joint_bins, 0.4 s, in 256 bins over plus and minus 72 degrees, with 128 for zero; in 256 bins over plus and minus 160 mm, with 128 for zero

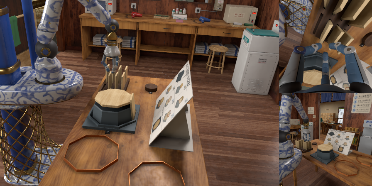R joints -10 10 2 126 -1 44 22, 396 68 152, -1 0 -100, 99 -17 0, 24, tips 0 -20 146, 17 10 146, -17 10 146. Torso joints 506. Base. Camera 451 -1262 684, 8 89 -45, 100 -6 5

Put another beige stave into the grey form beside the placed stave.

124 128 130 130 127 125 135 43 128 128 128 128 128 128 128 128 128 128 128 128 128
